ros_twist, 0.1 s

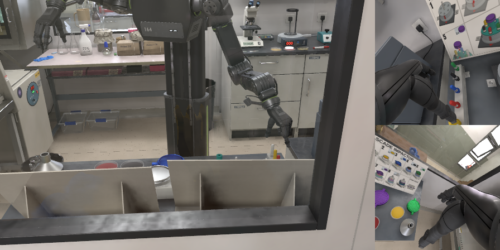R 530 -203 465, 0 0 -100, 100 0 0, 81, tips 13 -10 103, 18 89 104, 3 90 105, -11 90 102, -24 88 86. L 343 538 131, 3 1 -100, -53 -85 -2, 60, tips 13 11 103, 13 -88 104, 5 -37 62, -8 -34 56, -18 -33 50. Base. Camera 1489 696 718, -83 -36 -42, -39 92 -3

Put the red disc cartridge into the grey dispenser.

right_twist: {linear: {x: 0.000, y: 0.000, z: 0.000}, angular: {x: 0.00, y: 0.00, z: 0.00}}
right_gripper: {position: 0.081}
right_thumb: {thumb_x: 0.000, thumb_y: 0.000, thumb_z: 0.000}
right_index: {index_x: 0.000, index_y: 0.000, index_z: 0.000}
right_middle: {middle_x: 0.000, middle_y: 0.000, middle_z: 0.000}
right_ring: {ring_x: 0.000, ring_y: 0.000, ring_z: 0.000}
right_little: {little_x: 0.000, little_y: 0.000, little_z: 0.000}
left_twist: {linear: {x: -0.005, y: 0.001, z: -0.005}, angular: {x: 0.00, y: 0.00, z: 0.00}}
left_gripper: {position: 0.060}
left_thumb: {thumb_x: 0.000, thumb_y: 0.000, thumb_z: 0.000}
left_index: {index_x: 0.000, index_y: 0.000, index_z: 0.000}
left_middle: {middle_x: 0.000, middle_y: 0.000, middle_z: 0.000}
left_ring: {ring_x: 0.000, ring_y: 0.000, ring_z: 0.000}
left_little: {little_x: 0.000, little_y: 0.000, little_z: 0.000}
cmd_vel: {linear: {x: 0.000, y: 0.000}, angular: {z: 0.00}}
